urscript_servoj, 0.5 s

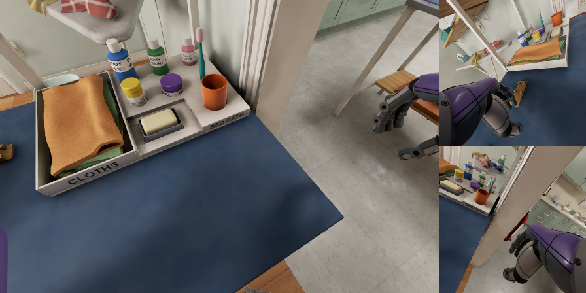R joints 113 87 -61 144 81 -71 39, 405 -228 122, 0 0 -100, 94 35 0, 34, tips 15 22 124, 21 71 126, 4 71 125, -12 72 122. L joints -15 43 91 109 93 -94 -33, 218 561 82, 0 -1 -100, -99 11 0, 36, tips 15 -21 124, 24 -72 125, 6 -72 125, -10 -40 66. Torso joints 266. Base. Head 8 56. Camera 197 10 355, 55 8 -83, 14 -99 0
servoj([1.9798, 1.5182, -1.0562, 2.5080, 1.4061, -1.2343, 0.6830]) # right
rq_move(165) # right
set_thumb([0.015, 0.022, 0.124]) # right
set_index([0.021, 0.071, 0.126]) # right
set_middle([0.004, 0.071, 0.125]) # right
set_ring([-0.012, 0.072, 0.122]) # right
servoj([-0.2683, 0.7501, 1.5861, 1.8998, 1.6259, -1.6416, -0.5736]) # left
rq_move(160) # left
set_thumb([0.015, -0.021, 0.124]) # left
set_index([0.024, -0.072, 0.125]) # left
set_middle([0.006, -0.072, 0.125]) # left
set_ring([-0.010, -0.040, 0.066]) # left
set_torso([0.266])
set_base([0.000, 0.000, 0.0000])
set_head([0.1381, 0.9777])

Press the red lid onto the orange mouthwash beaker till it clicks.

servoj([1.9802, 1.5176, -1.0561, 2.5081, 1.4057, -1.2353, 0.6834]) # right
set_thumb([0.015, 0.022, 0.125]) # right
set_middle([0.004, 0.072, 0.126]) # right
set_ring([-0.012, 0.071, 0.122]) # right
servoj([-0.2969, 0.6371, 1.6791, 1.8051, 1.5536, -1.6378, -0.6241]) # left
set_thumb([0.015, -0.022, 0.124]) # left
set_index([0.024, -0.073, 0.125]) # left
set_base([0.000, 0.000, -0.0002])
set_head([0.1381, 0.9754])
